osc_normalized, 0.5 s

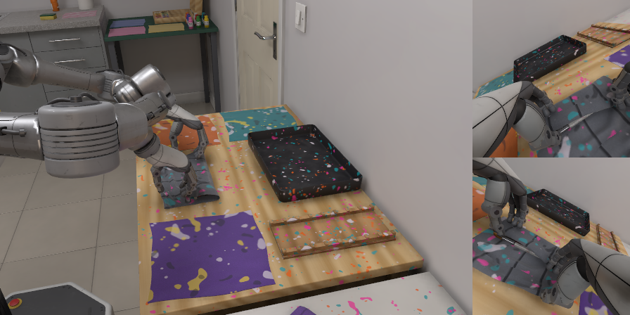R 534 -92 838, -14 16 -98, 99 0 -14, 39, tips 14 23 134, 25 78 135, 6 78 135, -12 79 131. L 594 54 850, -14 -17 -97, -99 0 15, 39, tips 14 -23 134, 25 -78 135, 7 -78 135, -11 -79 131. Base. Camera 524 -1008 1427, 17 85 -49, 97 -22 -4

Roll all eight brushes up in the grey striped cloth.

[-0.004, -0.018, -0.014, 0.008, -0.010, -0.014, 0.24, 0.000, 0.000, 0.000, 0.000, 0.000, 0.000, 0.000, 0.000, 0.000, 0.000, 0.000, 0.000, -0.072, -0.002, -0.032, 0.000, 0.000, 0.000, 0.24, 0.000, 0.000, 0.000, 0.000, 0.000, 0.000, 0.000, 0.000, 0.000, 0.000, 0.000, 0.000, 0.000, 0.000, 0.000]
